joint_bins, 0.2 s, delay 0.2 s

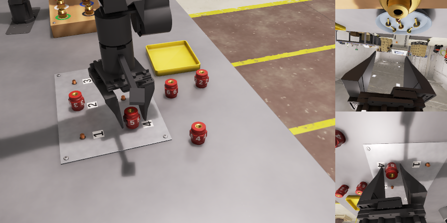R joints 14 13 112 55 89 -96, 379 -264 26, 0 1 -100, -94 -34 -1, 43. L joints -1 -39 155 1 86 -6, 358 296 106, 89 -6 -46, 10 99 7, 75. Camera 395 -759 435, 8 78 -63, 99 -12 -2

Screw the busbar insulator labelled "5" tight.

128 128 129 129 128 127 81 128 128 128 128 128 128 255
